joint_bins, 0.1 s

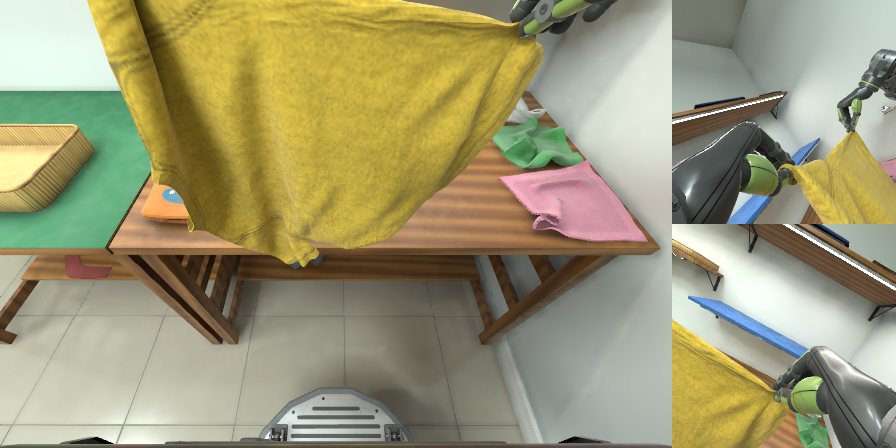R joints 120 57 -57 134 -101 94 -103, 367 -159 412, 50 21 -84, 86 0 51, 0, tips 15 44 125, 22 55 127, 2 48 124, -12 47 122, -28 49 109. L joints 82 65 -26 115 118 -52 0, 372 157 477, 37 -69 -62, -29 54 -79, 0, tips 15 -39 125, 22 -52 126, 6 -48 124, -12 -47 122, -28 -87 110. Torso joints 305. Base. Head 0 52. Camera 96 0 488, 62 0 -78, 0 -100 0

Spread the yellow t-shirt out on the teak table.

128 128 128 128 128 128 128 0 128 128 128 128 128 128 128 128 128 128 128 128 128 128 128 128 128 128 128 128 128 128 0 128 128 128 128 128 128 128 128 128 128 128 128 128 128 128 128 128 128 128 128 128
